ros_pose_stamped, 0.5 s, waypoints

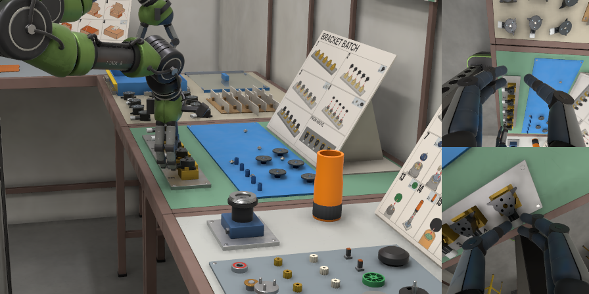R 283 -47 845, 1 -6 -100, -39 -92 5, 10, tips 0 -14 144, 12 16 146, -12 10 144. L 331 400 992, 0 0 -100, 100 -4 0, 28, tips 0 23 145, 12 -22 147, -12 -22 147. Base. Camera 13 -1514 1311, 24 93 -28, 97 -25 2
right_pose: {position: {x: 0.2829, y: -0.0475, z: 0.8446}, orientation: {x: 0.980, y: -0.197, z: 0.008, w: 0.027}}
right_gripper: {position: 0.0104}
right_thumb: {thumb_x: 0.0000, thumb_y: -0.0142, thumb_z: 0.1441}
right_index: {index_x: 0.0115, index_y: 0.0165, index_z: 0.1464}
right_middle: {middle_x: -0.0115, middle_y: 0.0102, middle_z: 0.1443}
left_pose: {position: {x: 0.3305, y: 0.3998, z: 0.9916}, orientation: {x: 0.721, y: 0.693, z: 0.000, w: 0.003}}
left_gripper: {position: 0.0280}
left_thumb: {thumb_x: 0.0000, thumb_y: 0.0232, thumb_z: 0.1451}
left_index: {index_x: 0.0115, index_y: -0.0218, index_z: 0.1468}
left_middle: {middle_x: -0.0115, middle_y: -0.0220, middle_z: 0.1466}
base: {forward: 0.0000, left: 0.0000, turn_left: 0.000}

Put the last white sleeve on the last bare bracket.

right_pose: {position: {x: 0.2811, y: -0.0484, z: 0.8448}, orientation: {x: 0.981, y: -0.193, z: 0.011, w: 0.029}}
right_gripper: {position: 0.0214}
right_thumb: {thumb_x: 0.0000, thumb_y: -0.0198, thumb_z: 0.1443}
right_index: {index_x: 0.0115, index_y: 0.0213, index_z: 0.1466}
right_middle: {middle_x: -0.0115, middle_y: 0.0166, middle_z: 0.1447}
left_pose: {position: {x: 0.3315, y: 0.3997, z: 0.9914}, orientation: {x: 0.721, y: 0.693, z: 0.000, w: 0.003}}
left_gripper: {position: 0.0278}
left_thumb: {thumb_x: 0.0000, thumb_y: 0.0224, thumb_z: 0.1451}
left_index: {index_x: 0.0115, index_y: -0.0219, index_z: 0.1460}
left_middle: {middle_x: -0.0115, middle_y: -0.0219, middle_z: 0.1466}
base: {forward: 0.0006, left: 0.0000, turn_left: -0.001}
